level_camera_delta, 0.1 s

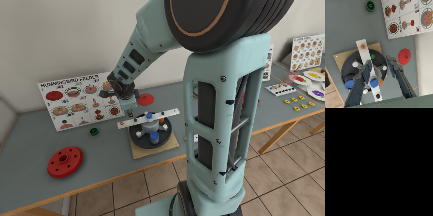R -164 495 479, -14 91 39, -32 -41 85, 46. Base. Camera 728, 0 71 70, 100 0 0

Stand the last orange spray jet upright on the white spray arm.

R533502528495479497497 B500500500
